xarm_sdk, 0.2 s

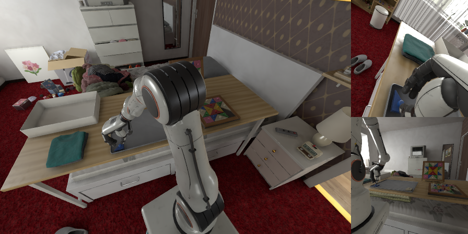R 558 184 64, 2 4 -100, 44 90 5, 21, tips 21 45 176, 34 88 178, 9 88 178, -14 57 94, -30 56 84. Base. Camera 11 116 728, 60 -35 -72, -50 -86 0
arm.set_servo_cartesian([558.3, 184.0, 63.8, 177.3, -0.1, 153.8])
arm.set_gripper_position(131)
arm.move_thumb(21.1, 45.5, 176.3)
arm.move_index(33.5, 87.9, 178.0)
arm.move_middle(9.1, 87.8, 177.8)
arm.move_ring(-14.0, 57.4, 93.8)
arm.move_little(-29.9, 55.7, 84.4)
base.move(0.0, 0.0, 0.0)

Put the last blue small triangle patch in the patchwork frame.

arm.set_servo_cartesian([558.2, 182.9, 63.9, 177.3, -0.1, 153.8])
arm.set_gripper_position(132)
arm.move_thumb(21.2, 45.3, 176.4)
arm.move_ring(-14.0, 57.5, 93.7)
arm.move_little(-29.5, 55.7, 84.6)
